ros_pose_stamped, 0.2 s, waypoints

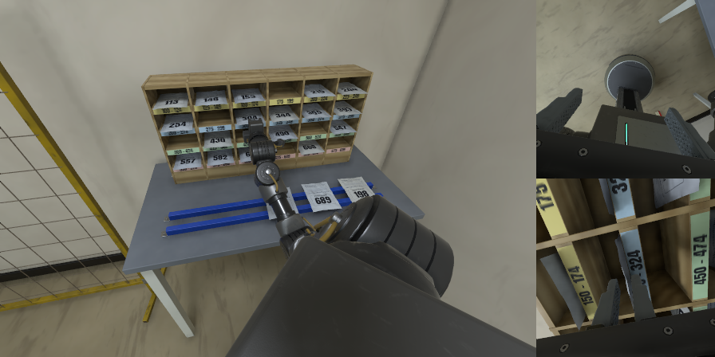R 589 -701 1028, 72 -70 0, 0 0 -100, 17. L 300 119 1289, 0 0 -100, 0 -100 0, 110. Base. Head -57 39. Camera 98 -72 1401, 43 -65 -63, -83 -55 0
right_pose: {position: {x: 0.5891, y: -0.7008, z: 1.0284}, orientation: {x: -0.274, y: 0.651, z: -0.651, w: 0.276}}
right_gripper: {position: 0.0169}
left_pose: {position: {x: 0.3002, y: 0.1188, z: 1.2889}, orientation: {x: 1.000, y: 0.001, z: 0.000, w: 0.001}}
left_gripper: {position: 0.1100}
base: {forward: 0.0000, left: 0.0000, turn_left: 0.000}
head: {pan: -0.986, tilt: 0.680}

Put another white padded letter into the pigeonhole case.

right_pose: {position: {x: 0.5642, y: -0.6813, z: 1.0284}, orientation: {x: -0.273, y: 0.649, z: -0.654, w: 0.276}}
left_pose: {position: {x: 0.2997, y: 0.1194, z: 1.2892}, orientation: {x: 1.000, y: 0.000, z: 0.000, w: 0.001}}
base: {forward: 0.0000, left: -0.0002, turn_left: 0.000}
head: {pan: -0.983, tilt: 0.680}
